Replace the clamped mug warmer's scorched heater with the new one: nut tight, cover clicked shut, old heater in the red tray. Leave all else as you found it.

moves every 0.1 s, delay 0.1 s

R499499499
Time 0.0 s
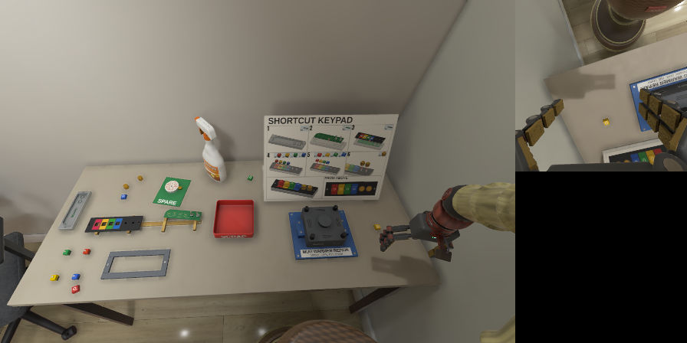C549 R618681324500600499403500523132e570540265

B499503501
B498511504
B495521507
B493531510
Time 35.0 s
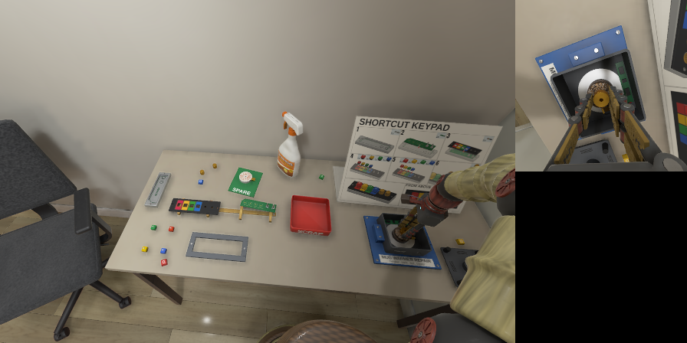C550 R641702351500600500539500592028e592559292

R498498499500458500500
R499498499500447500500
R498498499500443500500
R498498499500443499500
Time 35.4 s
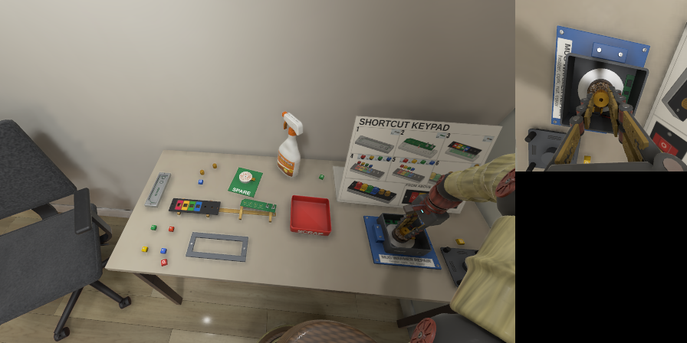C550 R641702351500600500476500597027e592559292

R498498499500443499500
R499498499500443499500
R499498499499443499500
R499498499499443499500
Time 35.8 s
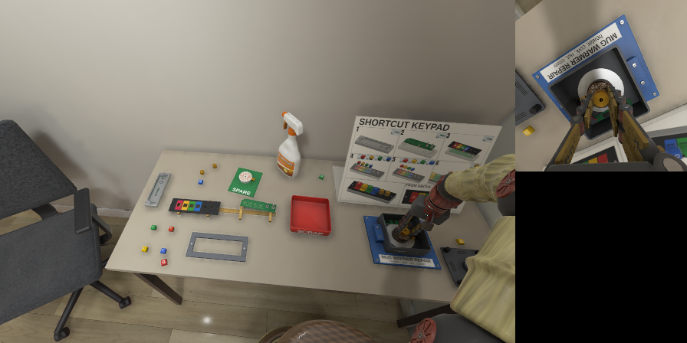C550 R641702351500600500417499556027e592559292

R499498500500443499500
R499498499500443499500
R499498499500443499500
R499498499500443500500
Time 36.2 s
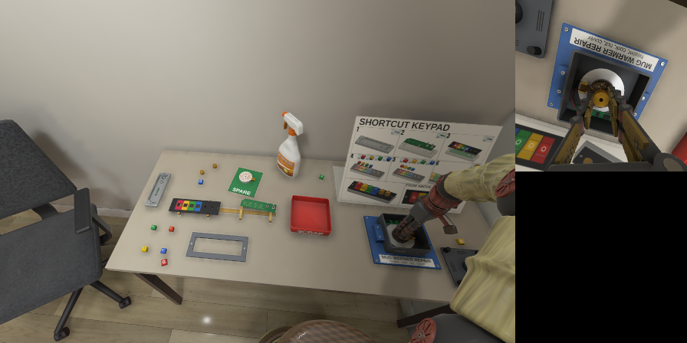C550 R641702351500600500407500464027e592559292

R499498499500443500500
R499497500500443499500
R499497499500443499500
R498497499500443499500
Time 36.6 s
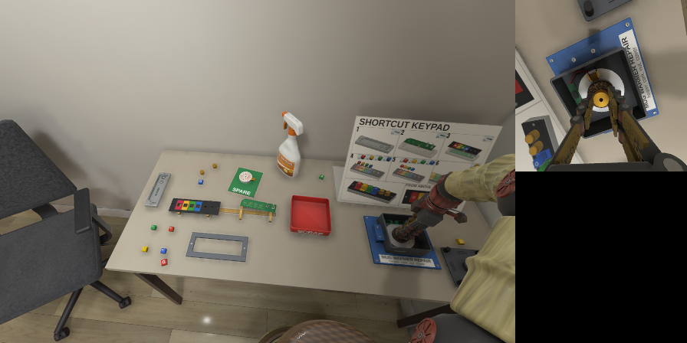C550 R641702351500600500465500406027e592559292

R499497499500443499500
R499497499500444499500
R499497500500454499500
R499497500500467500500
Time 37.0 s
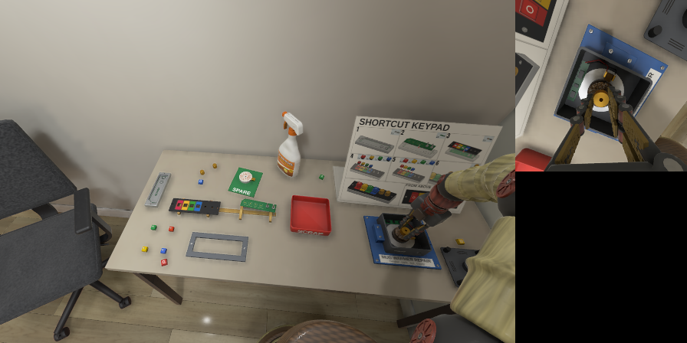C550 R641701351500600500545500411027e592559292

R499498499500482500500
R499498499
hold
hold
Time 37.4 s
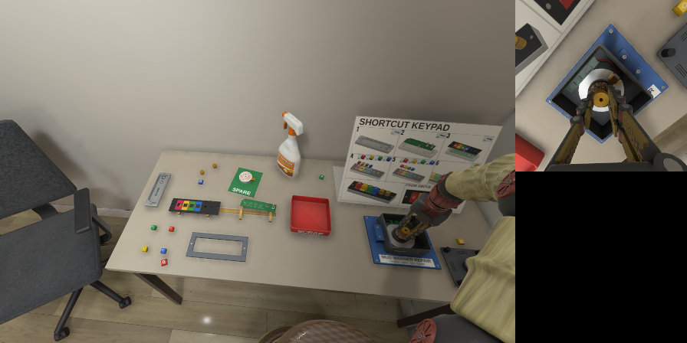C550 R641701351500600500564500423027e592559291

R498487499500502500500
R495478498500504500500
R485476495500509500500
R472482490499514500500
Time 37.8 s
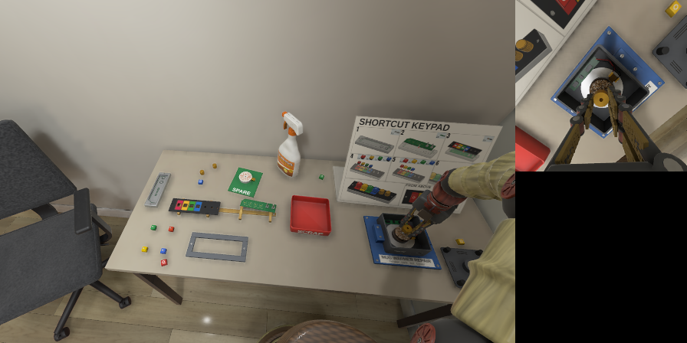C550 R639696350500600501560501420027e590557289

R457489486500517500500
R446496482500520500500
R440501480500522501500
R440505480500523502500
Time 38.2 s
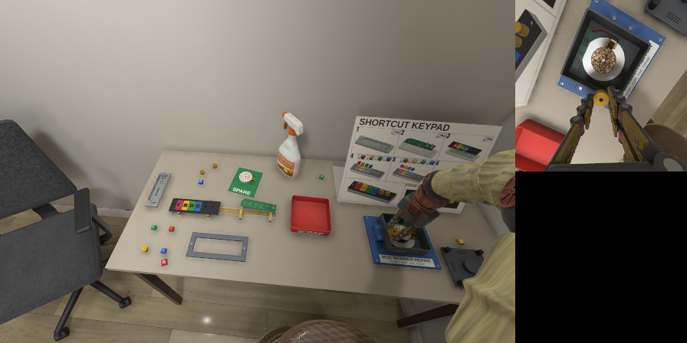C550 R621693345501600500536500407027e580549283

R448517483500524502500
R459531486500525501500
R475540492500522501500
R488541496500517501514
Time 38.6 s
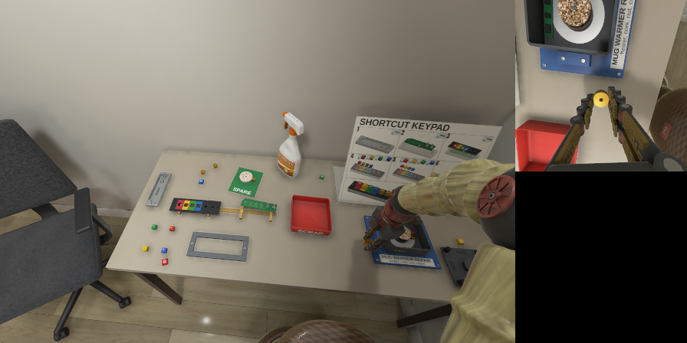C549 R601702339501600500501500400027e572548282

R496531498500510501500
R499517498
R500505498
R500500498
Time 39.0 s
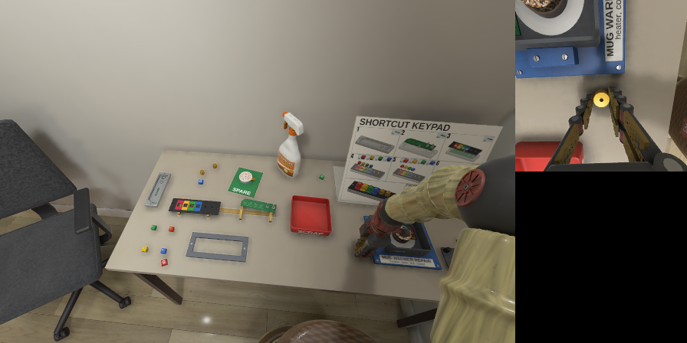C550 R599714338500600500489500401030e574554289

hold
hold
hold
hold
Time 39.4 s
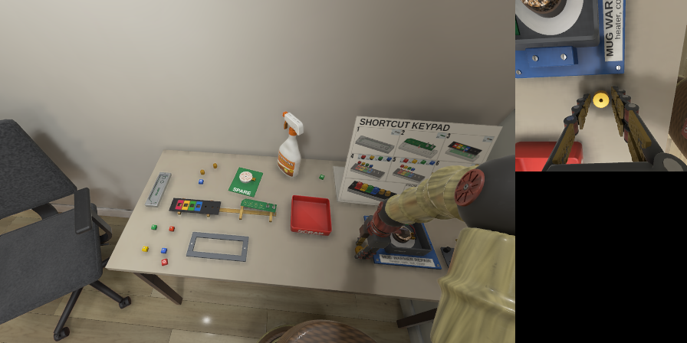C550 R599714338500600500489500401041e575555289

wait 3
R501499499
hold
R501499499
hold
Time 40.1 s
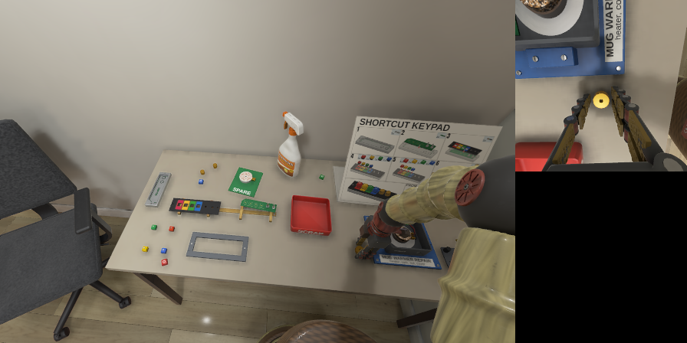C550 R599714338500600500489500401041e575555289

hold
R500487499
R501474499
R507461501
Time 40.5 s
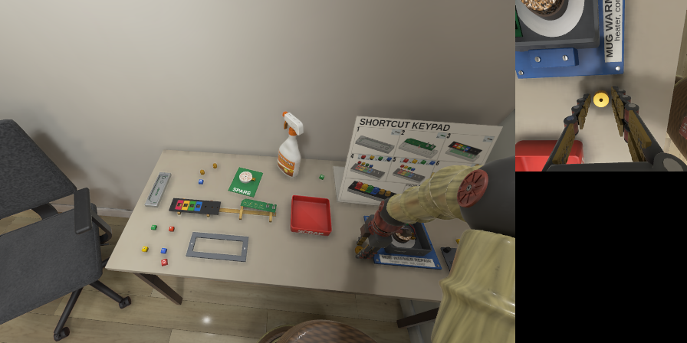C550 R599713338500600500489500401041e574554288

R516455504500500500527
R530460509
R542472513
R551485516
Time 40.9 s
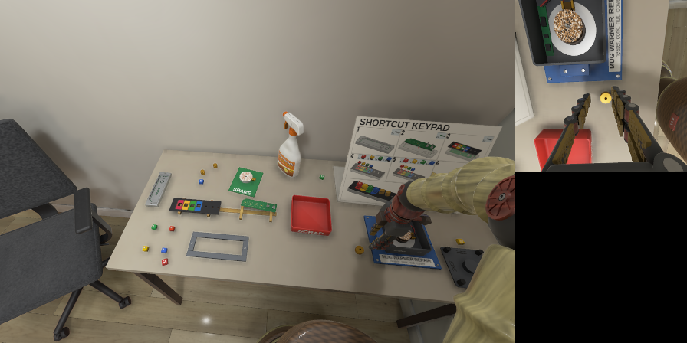C549 R606696340501600501489501401041e573547281

R555494517
R555498516
R551500515
R540506511
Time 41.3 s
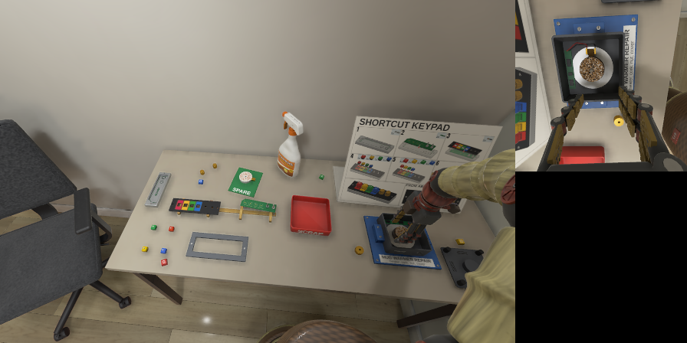C550 R631692348499600500489500401068e583551285

R527514508
R512523503
R502528500500500499482
R499524499
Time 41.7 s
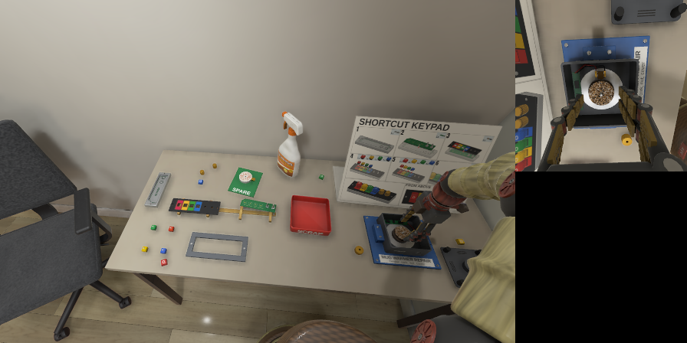C550 R641699351499600500489500401068e591558291

R499514500
R499505499
hold
hold
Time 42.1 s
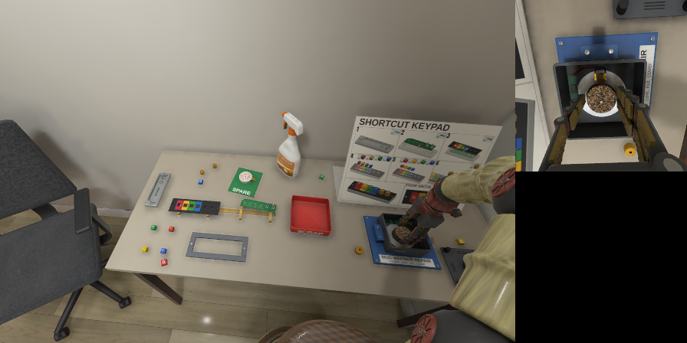C550 R641706350500600500489500401057e594562294

hold
hold
R499499500500500500494
hold
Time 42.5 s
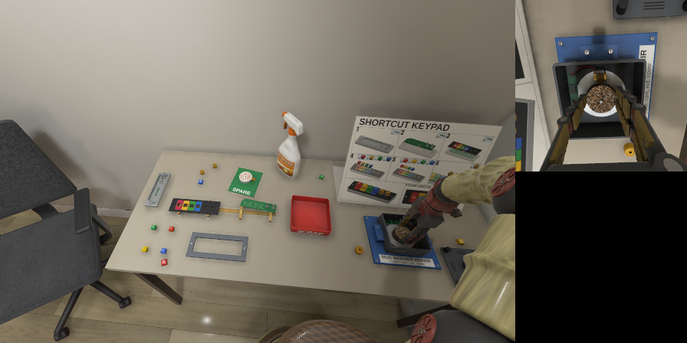C550 R641706351500600500489500401055e594562294

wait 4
R497499499
hold
hold
R498489499
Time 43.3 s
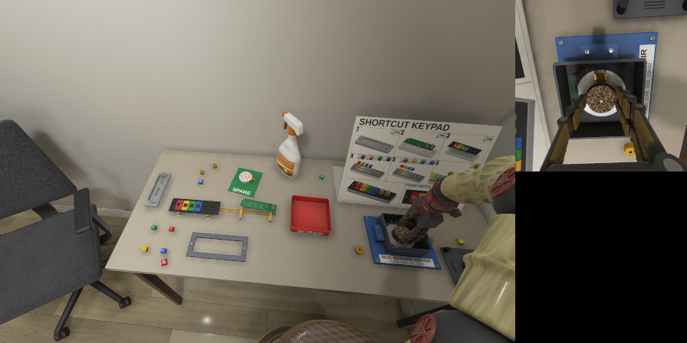C550 R641706351500600500489500401055e594562294

R498479499
R497471500
R494470500
R484475503
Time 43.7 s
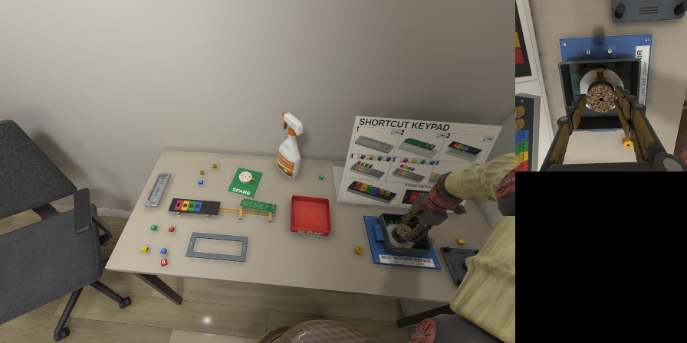C550 R640700351500600500489500401055e591558291

R471484507
R456492511
R445497514
R439501514
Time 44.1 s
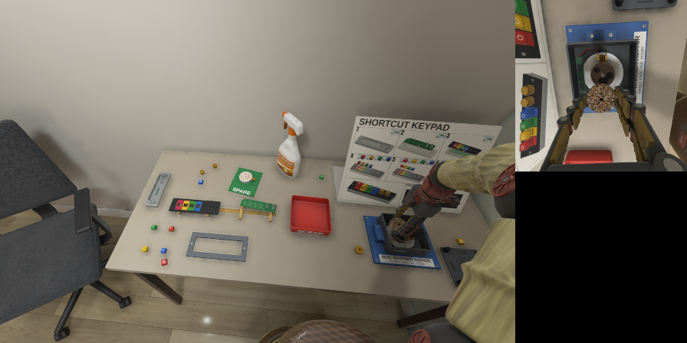C550 R629693354500600500489500401055e584553290

R441505514
R449518512
R460532510
R476541505
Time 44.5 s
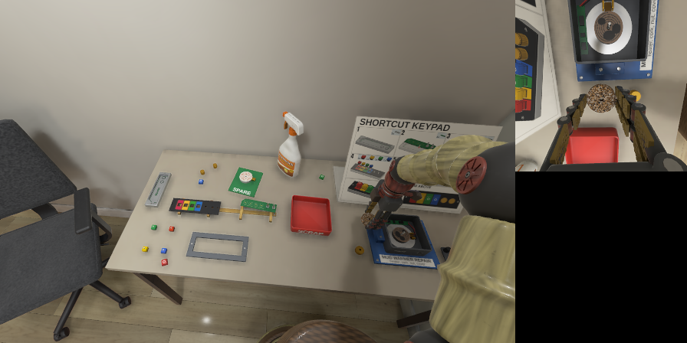C550 R608695360501600499489499401055e574553293

R490540502501500501513
R498530499
R500517499
R501506499
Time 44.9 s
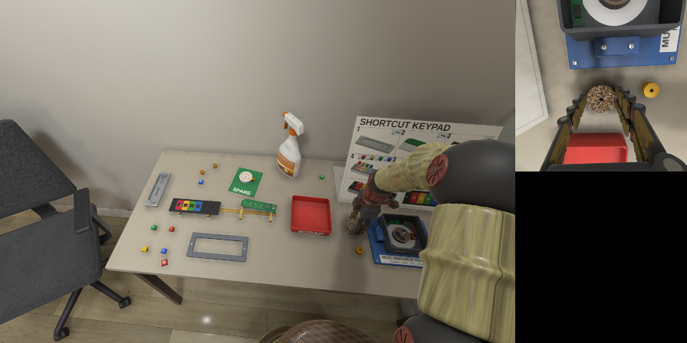C550 R599711362500600499489499401055e575561301

hold
hold
R500499499
hold
